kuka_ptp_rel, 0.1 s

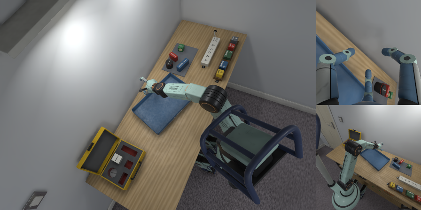R joints 7 15 100 88 -9 -24, 653 -121 987, 77 -26 -58, 5 -88 46, 73, tips 0 -44 147, 38 22 146, -39 22 147. Torso joints 145. Base. Camera 123 391 2085, 30 -33 -90, -89 -44 -14

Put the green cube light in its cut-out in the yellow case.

PTP_REL {A1 1.36, A2 1.18, A3 -1.50, A4 1.33, A5 -2.31, A6 -0.16}
